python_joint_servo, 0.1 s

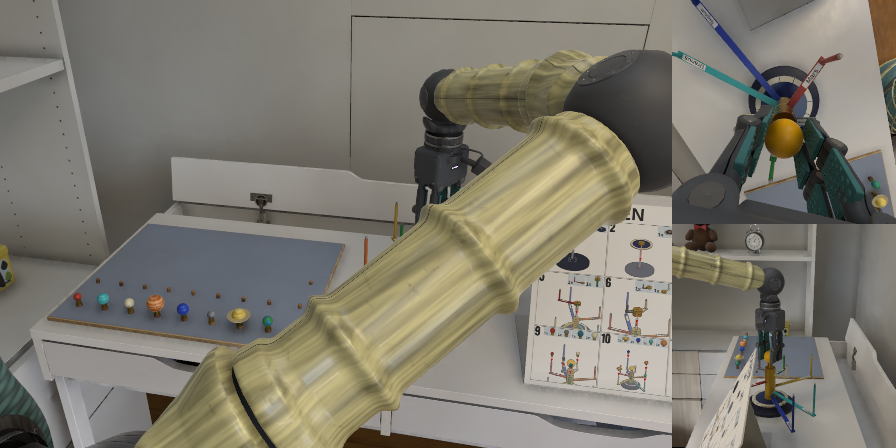R joints 144 50 27 91 -58 -75 152, 756 -496 183, 0 0 -100, -72 69 0, 36. Torso joints 475. Camera -195 -419 669, 88 10 -46, 11 -99 0
arm.servo_j([2.507, 0.881, 0.470, 1.591, -1.021, -1.310, 2.659])
arm.gripper.move(0.036)
torso.move(0.475)

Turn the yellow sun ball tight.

arm.servo_j([2.510, 0.881, 0.469, 1.592, -1.019, -1.311, 2.666])
arm.gripper.move(0.051)
